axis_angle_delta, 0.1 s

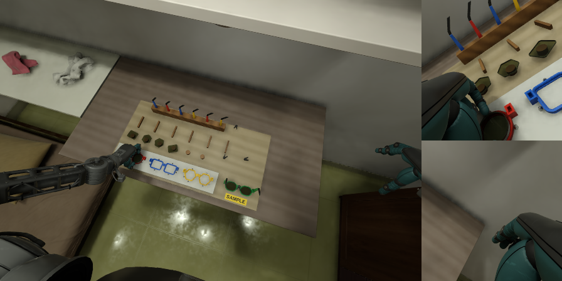R 449 -409 341, 0 0 -100, 100 0 0, 96, tips 15 -12 123, 21 106 124, 4 106 125, -13 107 122. L 319 412 27, 2 -3 -100, -100 -1 -2, 24, tips 16 -20 107, 17 -73 108, 7 -44 64, -10 -42 57. Base. Head 17 69. Camera 213 17 821, 35 11 -93, 30 -96 0

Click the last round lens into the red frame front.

right position: 0.0 0.0 0.0; thumb: 0.0 0.0 0.0
left position: 0.0 0.0 -0.4; gripper: 2.0; thumb: 0.0 -0.2 -0.1; index: 0.0 0.2 -0.1; middle: 0.0 0.0 0.0; ring: 0.0 0.1 0.0
